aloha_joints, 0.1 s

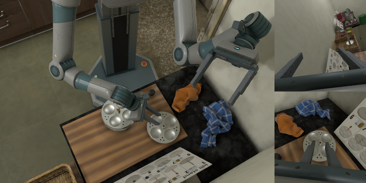R joints 23 21 -39 104 -135 67 -18, 594 -8 117, 33 59 -74, 87 -49 -1, 36. L joints 56 -13 19 111 41 -113 127, 707 78 599, 56 -77 -29, -81 -44 -40, 128. Torso joints 884. Camera 973 -290 1355, -40 17 -90, 31 95 4
[0.971, -0.222, 0.331, 1.934, 0.724, -1.980, 2.215, 1.00, 0.403, 0.365, -0.677, 1.810, -2.362, 1.165, -0.313, 0.28, 0.884]

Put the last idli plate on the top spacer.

[0.971, -0.222, 0.331, 1.935, 0.725, -1.980, 2.216, 1.00, 0.425, 0.308, -0.712, 1.683, -2.367, 1.089, -0.388, 0.28, 0.884]
